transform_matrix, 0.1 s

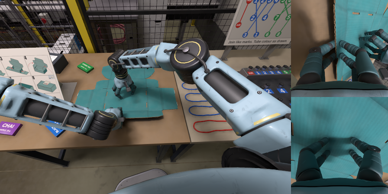R 561 -31 17, 0 0 -100, -19 98 0, 50, tips 19 -33 131, 19 33 131, -19 33 131, -19 -33 131. L 413 32 44, 53 -14 -84, 81 -21 55, 2, tips 19 6 131, 19 -12 132, -19 -14 131, -19 6 131. Base. Camera 120 -20 569, 56 -16 -81, -28 -96 0
right matrix: -0.981 -0.193 -0.002 0.561 -0.193 0.981 0.000 -0.031 0.001 0.000 -1.000 0.017; gripper: 0.050; thumb: 0.019 -0.033 0.131; index: 0.019 0.033 0.131; middle: -0.019 0.033 0.131; ring: -0.019 -0.033 0.131
left matrix: 0.248 0.812 0.528 0.413 0.969 -0.206 -0.138 0.032 -0.004 0.545 -0.838 0.044; gripper: 0.002; thumb: 0.019 0.006 0.131; index: 0.019 -0.012 0.132; middle: -0.019 -0.014 0.131; ring: -0.019 0.006 0.131
base: 0.000 0.000 0.000

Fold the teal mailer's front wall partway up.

right matrix: -0.981 -0.194 0.002 0.559 -0.194 0.981 -0.003 -0.031 -0.001 -0.003 -1.000 0.007; gripper: 0.057; thumb: 0.019 -0.035 0.132; index: 0.019 0.040 0.133; middle: -0.019 0.033 0.132; ring: -0.019 -0.034 0.131
left matrix: 0.249 0.813 0.526 0.414 0.969 -0.207 -0.138 0.032 -0.004 0.544 -0.839 0.043; gripper: 0.000; thumb: 0.019 -0.016 0.115; index: 0.019 0.026 0.104; middle: -0.019 0.023 0.106; ring: -0.019 -0.027 0.104
